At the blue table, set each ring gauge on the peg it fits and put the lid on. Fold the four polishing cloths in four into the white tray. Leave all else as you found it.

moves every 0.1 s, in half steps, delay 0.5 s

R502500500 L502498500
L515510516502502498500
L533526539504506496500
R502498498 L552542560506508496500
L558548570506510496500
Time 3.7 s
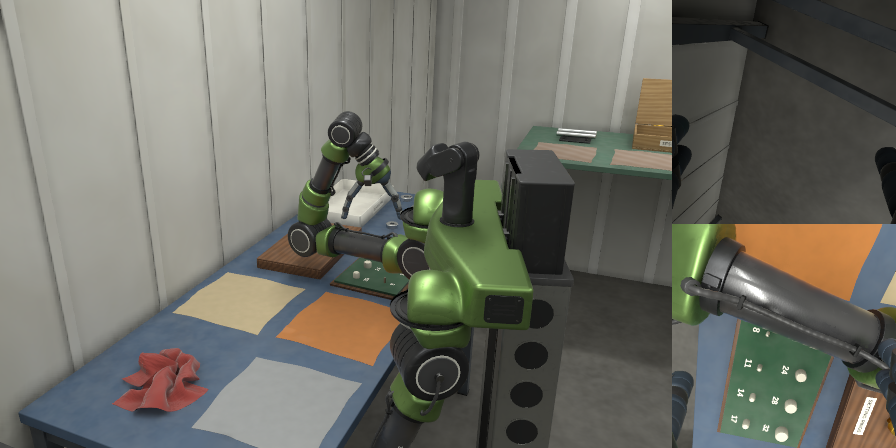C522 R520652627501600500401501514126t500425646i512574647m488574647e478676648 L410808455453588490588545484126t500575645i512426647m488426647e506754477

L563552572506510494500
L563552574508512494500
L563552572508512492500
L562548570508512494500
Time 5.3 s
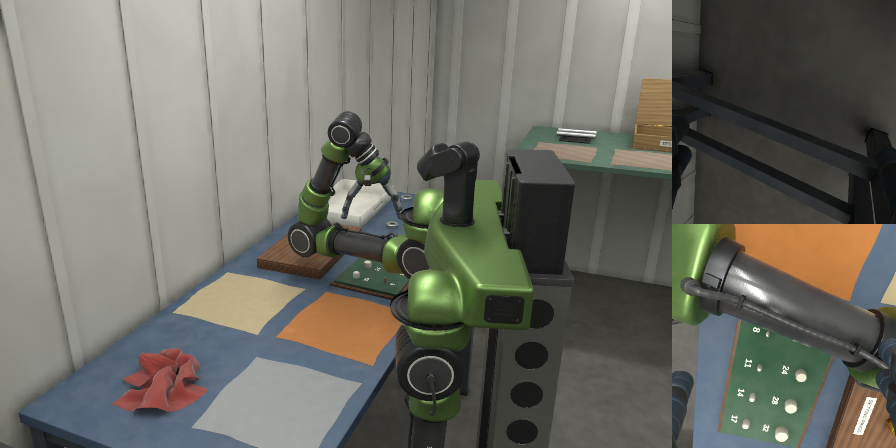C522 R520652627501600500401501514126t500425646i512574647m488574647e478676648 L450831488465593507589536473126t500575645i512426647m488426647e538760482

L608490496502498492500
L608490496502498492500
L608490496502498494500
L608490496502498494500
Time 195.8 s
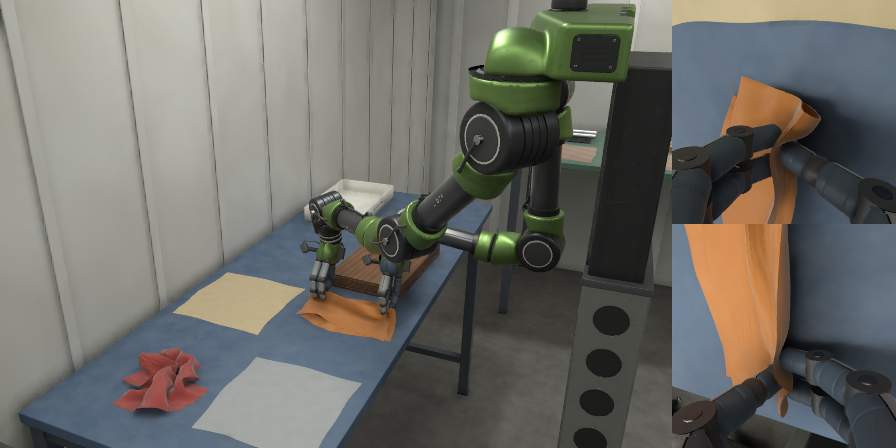C522 R526702590481589458538546580000t500494644i512506646m488508645e620659588 L485702610480587456537549579000t500507641i512490645m488490644e534634547

hold
R502492504 L504492504
R506486510 L506486508
R506480514 L508480512
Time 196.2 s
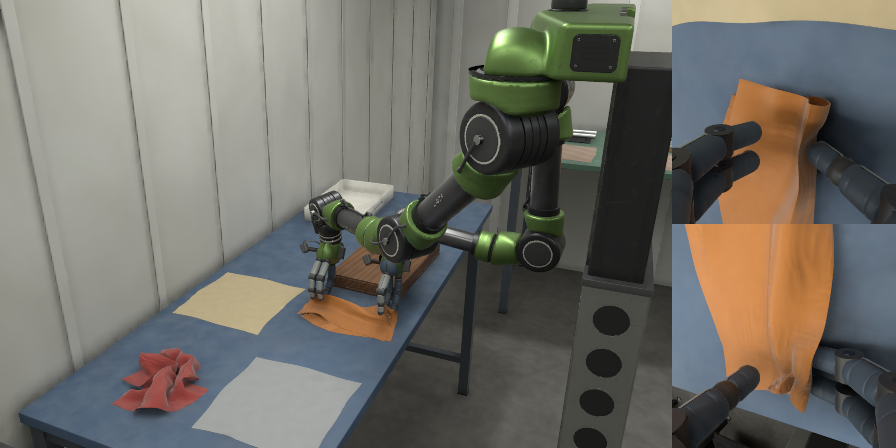C522 R526702590481589458538546580034t500474645i512525647m488525646e620659588 L485702610480587456537549579034t500526646i512476647m488475647e534634547

R508480514 L508478514
R508480512 L508478514
R508478512 L508478514
R506476510502500500500 L506476510502500498500
R504474508508500498500 L504472508508500496500
R504470504518500491500 L502468504518500491500
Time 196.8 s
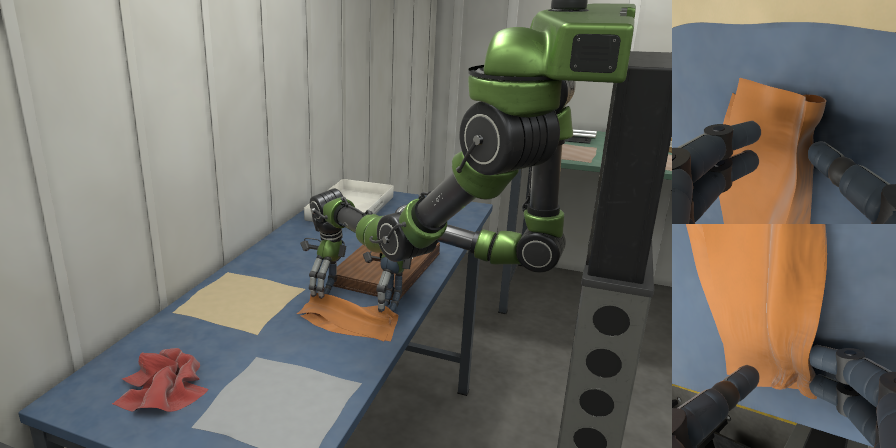C522 R527700591481589458538546580034t500474645i512525647m488525646e620659588 L486701611480587456537549579034t500526645i512475647m488475647e534633548

R502466500528500487500 L502466500528500489500
R500462496533500485500 L502464496533500485500
R500460496535500485500 L502462494535500485500
R500460496535500485500 L500462494535500485500
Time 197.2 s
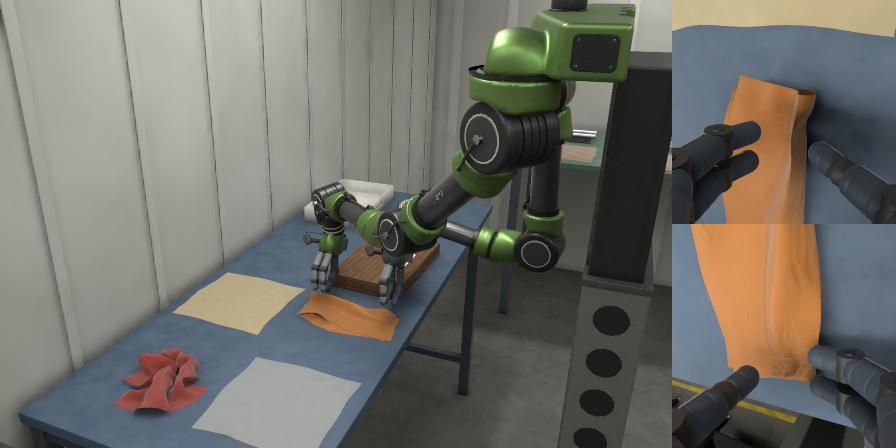C522 R528697594481589458538546580034t500474645i512525647m488525646e620659587 L487697614480587456538549579034t500526645i512475647m488475647e534632549

R500460496535500485500 L500460496535500485500
R500460496535500485500 L500460496533500485500
R500464496534500487500 L500464496531500485500
R500474496524500491500 L500474498524500489500
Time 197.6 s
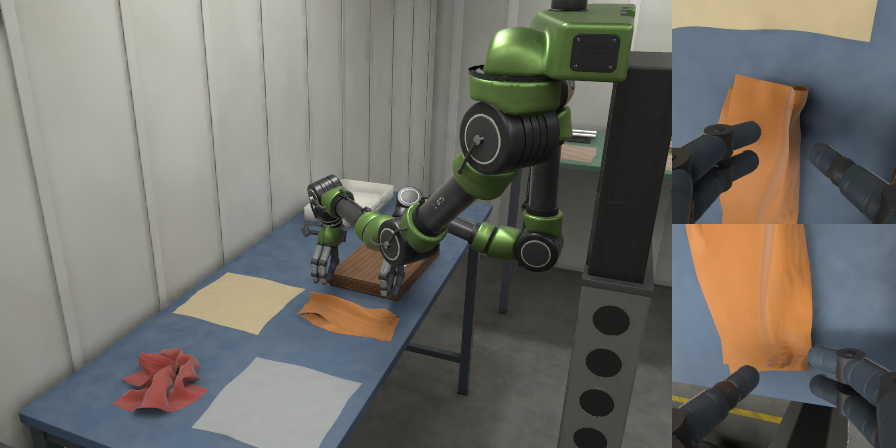C522 R529692595487595470541532585034t500474645i512525647m488525646e619659588 L488692615485594468540535585034t500526645i512475647m488475647e534636544

hold
R502494498
L502498498
hold
